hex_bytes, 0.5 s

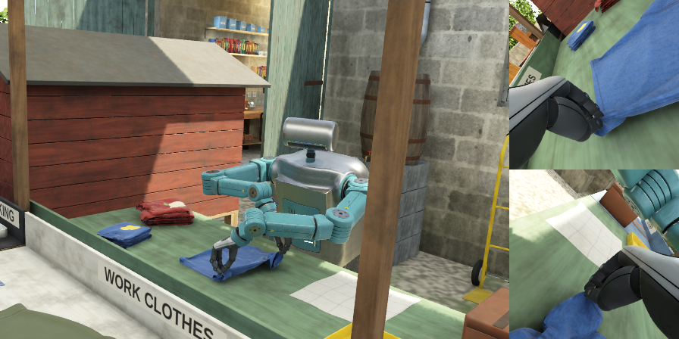R 137 646 1727, 4 100 -4, 69 -6 -73, 0, tips 16 47 121, 19 55 125, 4 53 124. L -59 677 1591, -3 100 1, 86 3 -50, 0, tips 15 -48 121, 21 -57 125, 4 -54 124. Base. Camera 718, 1 20 98, 100 -6 0

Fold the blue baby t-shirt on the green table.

80295195A9368067A3FFF8008008008008008008008008007DE8878898BA805800FFF800800800800800800800800800800800800
